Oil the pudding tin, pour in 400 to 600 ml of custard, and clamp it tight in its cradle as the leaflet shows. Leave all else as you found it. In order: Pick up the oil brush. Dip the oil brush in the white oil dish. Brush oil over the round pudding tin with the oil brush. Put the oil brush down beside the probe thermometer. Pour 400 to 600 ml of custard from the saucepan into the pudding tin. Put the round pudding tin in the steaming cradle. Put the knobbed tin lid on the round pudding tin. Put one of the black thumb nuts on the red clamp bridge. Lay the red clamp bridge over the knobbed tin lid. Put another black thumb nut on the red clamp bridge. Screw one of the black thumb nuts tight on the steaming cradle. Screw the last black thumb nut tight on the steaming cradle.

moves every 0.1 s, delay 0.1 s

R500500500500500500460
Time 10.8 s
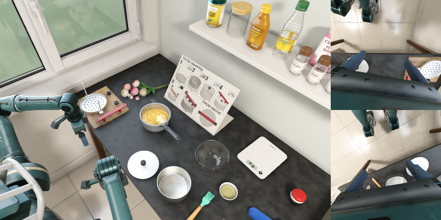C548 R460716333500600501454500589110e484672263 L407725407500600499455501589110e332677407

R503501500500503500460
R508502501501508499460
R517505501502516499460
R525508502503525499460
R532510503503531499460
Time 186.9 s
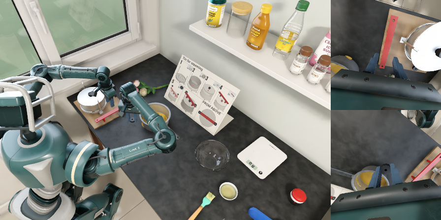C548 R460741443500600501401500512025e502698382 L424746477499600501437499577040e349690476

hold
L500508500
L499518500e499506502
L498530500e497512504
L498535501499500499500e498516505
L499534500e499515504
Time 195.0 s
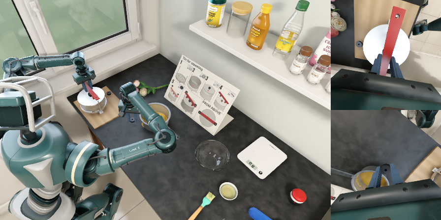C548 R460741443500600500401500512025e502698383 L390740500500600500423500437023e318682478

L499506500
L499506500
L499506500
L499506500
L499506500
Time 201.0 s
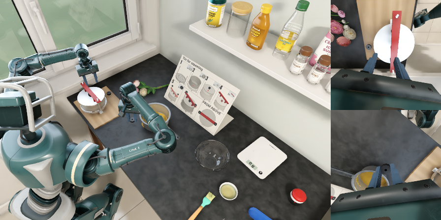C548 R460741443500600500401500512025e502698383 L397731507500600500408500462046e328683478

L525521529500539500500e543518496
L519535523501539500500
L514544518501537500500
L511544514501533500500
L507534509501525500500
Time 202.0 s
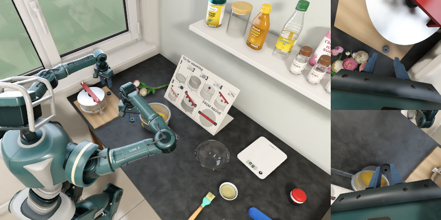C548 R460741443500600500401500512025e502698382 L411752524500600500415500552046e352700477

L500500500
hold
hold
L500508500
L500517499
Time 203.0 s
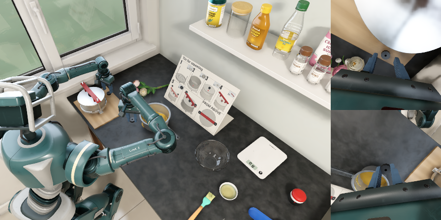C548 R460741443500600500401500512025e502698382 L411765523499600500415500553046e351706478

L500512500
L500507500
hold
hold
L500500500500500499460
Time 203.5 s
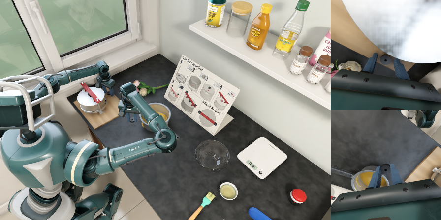C548 R460741443500600500401500512025e502698382 L411771523500600500415500553046e351708478

L500500500500500499460
L500499500500500500460
L500499500500500500466
hold
hold
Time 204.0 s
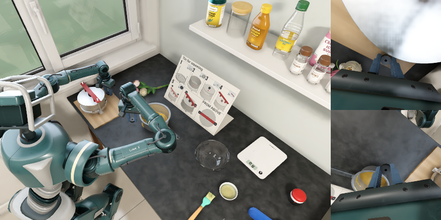C548 R460741443500600500401500512025e502698382 L411771523500600500415500553027e351708478

hold
L500496500
L500489500
L500477500
L500468500
L500469500
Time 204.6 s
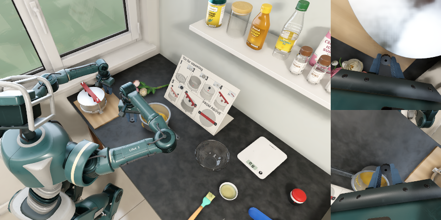C548 R460741443500600500401500512025e502698382 L411766523500600500415500553027e350706478

L500475500
L500486500
hold
L500500499
hold
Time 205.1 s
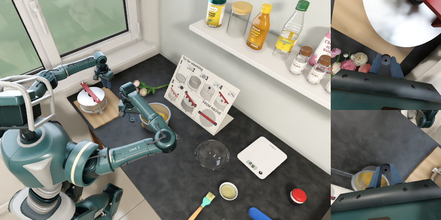C548 R460741443500600500401500512025e502698382 L411756523500600500415500553027e351701478

hold
L500494500500494500500
R499500501 L499486500500487500500
R494498505500498500500 L499474500500477500500e503485496
R487497510500496500500 L498465500500469500500e505479494
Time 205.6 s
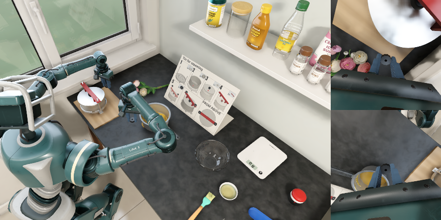C548 R460741443500600500401500512025e502698383 L411753523500600500411500545027e351700478

R476495519500493500500 L498459500500464500500
R467492527500490500500 L497458499500461500500
R461492531500488500500 L492463499499460500500
R458491533501487500500 L485469498499460500500
R458491534501487500500e469488543 L474481496500460500500
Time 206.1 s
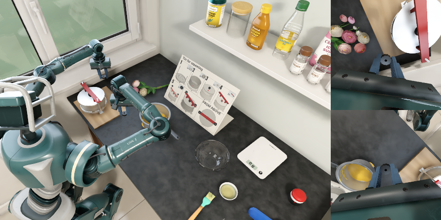C548 R447738454500600500400500498025e495695398 L409734523500600500401500484027e352690475

R458491535500487500500 L465491494500460500500e451484510
R458491534500488500500 L459498493499460500500e447486508
R458491533501487501500 L457499493499460500500e448489504
R458491534501487501500 L456500493499460500500e450492501
R459491534501487500500 L458500493499461500500e454494498
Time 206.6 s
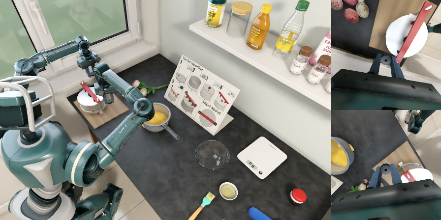C548 R425733472500600500403500475025e477690419 L391729520500600500437500423027e329683478

R459491533501488500500 L458500493499461500500e457494496
R462492530501489500500 L461500493499464500500
R472494523501491500500 L471500495500472500500
R482496516501494500500 L481500497500482500500
R492498508 L491500498500491501500
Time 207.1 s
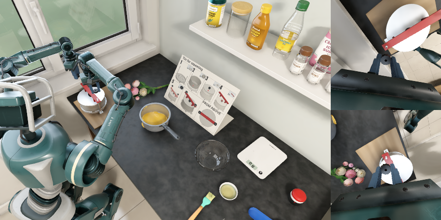C548 R406729487500600500410500456025e454688432 L371729517500600500495500400027e308680476

R497499503
hold
L500499500500500500500
R501500499 L500500501
R502502497 L503501501
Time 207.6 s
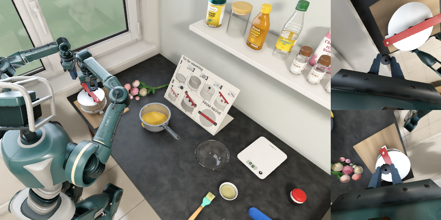C548 R403728489500600501411500454025e451688433 L369729516499600500503500400027e306680475

R503504495 L507504501500500499500
R505507491 L511506501
R507508489499500500500 L513508501
R508509488 L514509501
R507510489 L513510501500500499500
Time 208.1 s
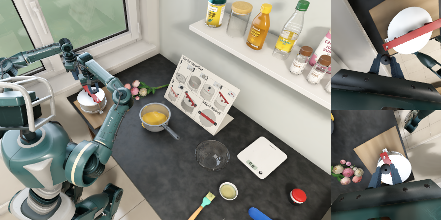C548 R405731486500600501411500454025e456689432 L373731517500600500503500400027e309681476

R504510493 L509510500
R502510496 L504510500
R500508499 L501508500
R500506500 L500506500
R500504500 L500504500
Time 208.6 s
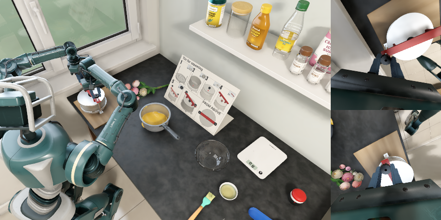C548 R407735483500600500411500454025e460692431 L377736517501600500503500400027e312683478

hold
hold
hold
L499500500
R500502501 L499502500
R500504501 L500504500
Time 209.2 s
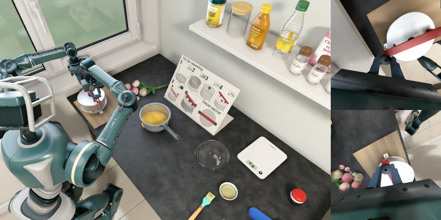C548 R407737483500600500411500454025e460692431 L377737517501600500503500400027e311684478

R500506500 L500506500
R500506500 L500506500
R500506500 L500506500
R500506500 L500506500e501499500
R500506500 L500506500
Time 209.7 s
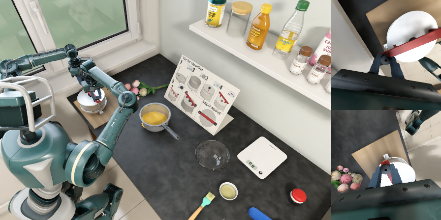C548 R407740483500600500411500454025e461693431 L377740517501600500503500400027e311685478

R500505500 L500504500
hold
R500500500 L500500500
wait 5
L500500501
L500501501
L500503501
L500504501
L500505501
L500500500
L500500501
hold
hold
hold
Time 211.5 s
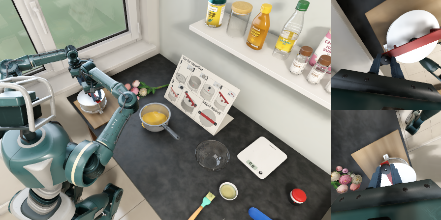C548 R407741483500600500411500454025e461694431 L377741517501600500503500400027e311685478

hold
R500500500500523500505 L500500501500523500504
R500500501500547500500 L499500501500547500500
R500500501500558500500 L499501501500558500500e499506502
R500501501500559499500 L499501501501559500500
R500501501499559499500 L499501500501559500500
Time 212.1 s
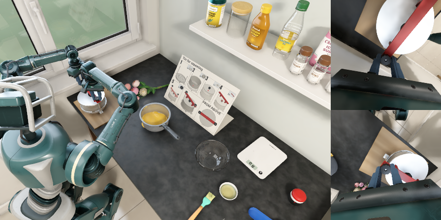C548 R407741483500600500401500515025e461693431 L377741517501600499443500418027e311687479

R500501501499559500500 L499501501501560500500e500507502
R500501501500560500500 L499501501501560500500
R500501501500559499500 L499501501501558500500e500504501
R500501501500560499500 L499501501501559500500
R500501501500559499500e497489498 L499501501501559500500
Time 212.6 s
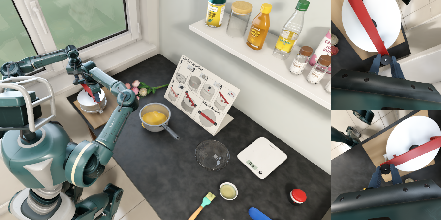C548 R408741483500600500465500594025e460690430 L377741517500600499400500508027e311690480

R500501500499560499500 L499501501501560500500
R500501501499559499500 L499501501501560500500e500503501
R500501500499559499500 L499501501501559501500
R500501500499559499500 L499501501501558501500
R500501501499560500500 L499501501501560501500e499504501
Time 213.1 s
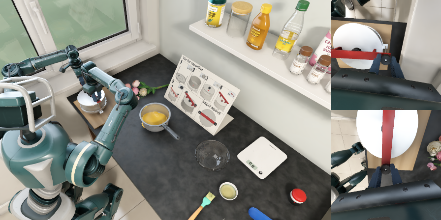C548 R408741483500600500564500577025e460685429 L377741517499600500459500591027e311692480

R500501501499559500500 L499501502501559500500
R501501501499560500500 L499501502501560500500e498501500
R501501500499560500500 L499501502501560500500
R501501500499560500500 L500501502501560500500
R501501500499560500500 L500501502502559500500
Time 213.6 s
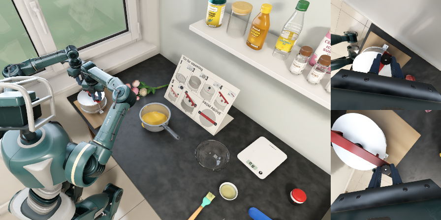C548 R407741483500600501598501482025e458680428 L377741517499600500560501580027e311694481

R501501500499559500500e492486496 L500501501502559500500e498502500
R501502500499559500500 L500501501501559500500
R501502500499559499500 L500501501501559500500
R501502500499560499500 L500501501501560500500e497503500
R501502499499560500500 L500501501501560500500
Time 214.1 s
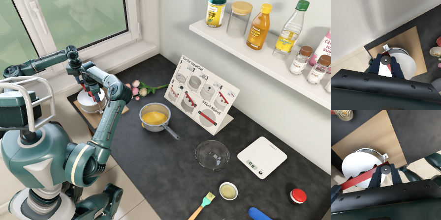C548 R407741483500600501532501405025e454674426 L377741517500600501599500487027e311697481

R501502499499555499511 L500501501500555500510
R501502499498536499500 L500501501500535500500
R501501499499515500500 L500501501500514499500
hold
hold
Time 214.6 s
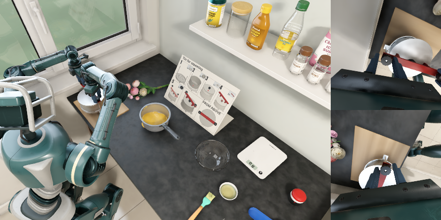C548 R407741483500600500469500405036e451669424 L377742517501600500573499431037e310698482

hold
hold
R500500500500477500500 L500500500500477500500e500494499
R500500500500454500500 L500500500500454500500
R500500501500443500500 L500499500500443500500
R500500501500442501500 L500500500499442500500
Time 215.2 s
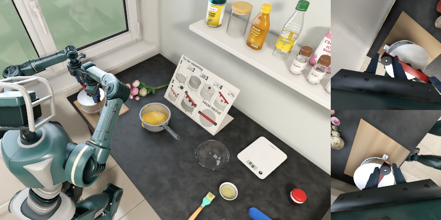C548 R407741483500600500500500400036e453671425 L377742517501600501590499457037e310697481

R500500500500442501500 L500500500499443500500e501495499
R500500500501441501500 L500500500500442500500
R500500500501442500500 L500499499500442500500
R500500500500442500500 L500500500499442500500e501496499
R500500500500442500500 L500501500499441500500
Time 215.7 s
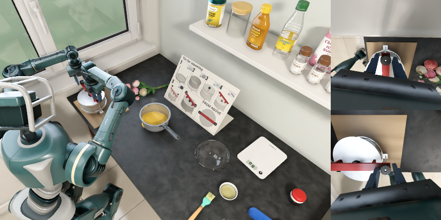C548 R407741483500600500586500449036e457678427 L377741517500600501584499555037e310695481

R500500501500442501500e504508502 L500500500500442500500
R500500500500442501500 L500500499500442500500
R500500500500442501500 L500499500499442500500e500495498
R500500500501443500500 L500500500499443500500
R500500500501441500500 L500500500500442500500
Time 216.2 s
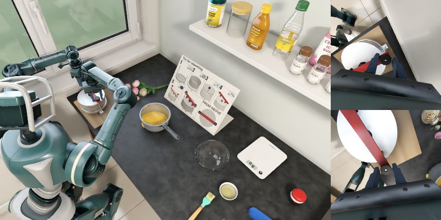C548 R407741483500600500588501548036e459683429 L377742517499600500495500600037e311693481

R500500500500441501500 L500500499500442500500e500496499
R500500500500442501500 L500500500500442500500
R500500500500442500500 L500500500499441499500e500495499
R500500500500443500500 L500500500499442499500
R500500500500442500500e500506502 L500500500500441500500
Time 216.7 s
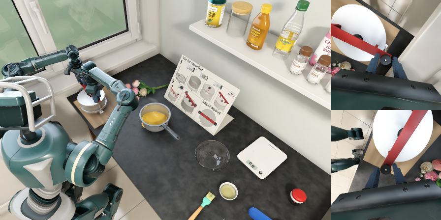C548 R408741483500600500504500600036e460688430 L377742517499600499412500547037e311691480

R500500500500442501500 L500500500500443500500e499494498
R500500500500441501500 L501500500500442500500
R500500500500442501500 L500500500499442499500
R500500500501442500500 L500501500499442500500e500494498
R500501500501442500500 L500500500500441500500
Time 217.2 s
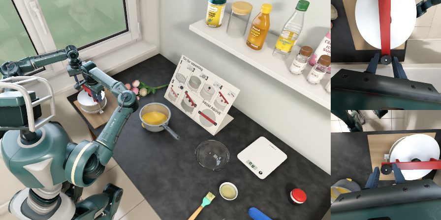C548 R408741483500600499416500554036e461692431 L377742517500600499415500448037e311689480

R500500500500441500500e499502501 L501499500500441500500
R500500500500445500485 L500500500500446500485
R499500500500465500500 L500500500500465500500
R500500500500486500500 L501500500500486500500
hold
